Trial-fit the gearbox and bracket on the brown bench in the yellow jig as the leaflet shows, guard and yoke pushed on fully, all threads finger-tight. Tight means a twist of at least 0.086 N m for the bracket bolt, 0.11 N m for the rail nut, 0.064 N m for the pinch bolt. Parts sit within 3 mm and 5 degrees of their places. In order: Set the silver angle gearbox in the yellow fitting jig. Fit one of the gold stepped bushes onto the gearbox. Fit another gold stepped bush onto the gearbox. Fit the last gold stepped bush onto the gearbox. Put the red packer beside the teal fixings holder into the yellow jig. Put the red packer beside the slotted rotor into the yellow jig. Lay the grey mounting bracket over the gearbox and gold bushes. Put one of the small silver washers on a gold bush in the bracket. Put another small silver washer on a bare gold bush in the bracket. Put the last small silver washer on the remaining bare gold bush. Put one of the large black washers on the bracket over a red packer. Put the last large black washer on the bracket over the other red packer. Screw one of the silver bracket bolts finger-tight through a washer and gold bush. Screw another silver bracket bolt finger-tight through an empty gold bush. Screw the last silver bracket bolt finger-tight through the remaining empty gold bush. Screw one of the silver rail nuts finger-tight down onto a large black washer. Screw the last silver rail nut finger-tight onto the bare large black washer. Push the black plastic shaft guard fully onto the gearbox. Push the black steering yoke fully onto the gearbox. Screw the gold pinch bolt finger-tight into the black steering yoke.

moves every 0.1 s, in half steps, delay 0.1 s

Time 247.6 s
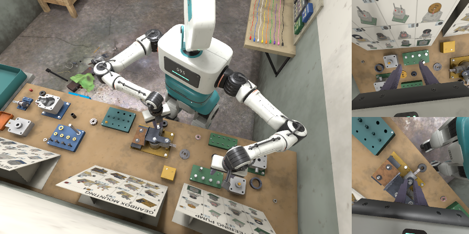C562 R484748364500600500592500540020e421685405 L558724295500600500403500525060e622678327

R500500500500502500480
hold
hold
hold
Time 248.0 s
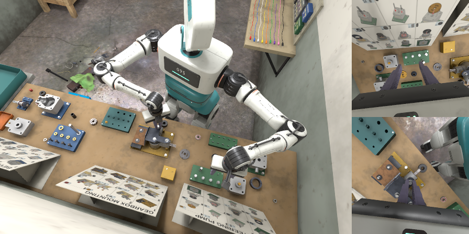C562 R483748363500600500592500540011e421685405 L558724294500600500403500525060e622678327

R503500501500508500500
R503500501500548500500
R503500501500592500500
R503500501500612500500
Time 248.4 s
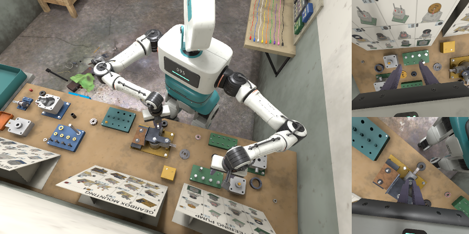C562 R483748363500600500599500516011e421685404 L558724294500600500403500525060e622678327

R503500501499616498500
R503500501499618498500
R503500501500618500500
R504500500500616500500e500502500
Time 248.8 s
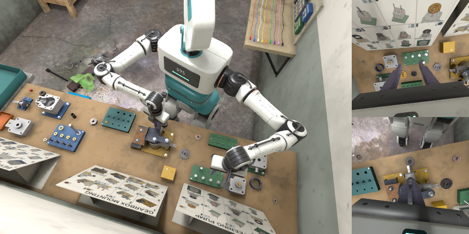C562 R483748364500600500576500435011e421687405 L558724294500600500403500525060e622678327

R504500500499616498500
R504500500499618498500
R504500500499618498500e498504501
R506500498499618498500
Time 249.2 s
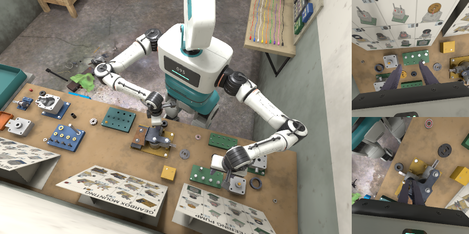C562 R483748364499600500499500400011e421688405 L558724295500600500403500525060e622677327

R506500498499618498500
R505500497499618498500
R505500497499618498500e500502500
R505500497499618498500
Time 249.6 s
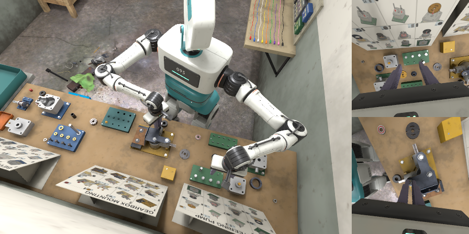C562 R483748364499600500423500437011e421689404 L558724295500600500403500525060e622678327

R505500497497618499500
R504500495497618499500
R504500495499616498500
R502500496499616498500e502502499
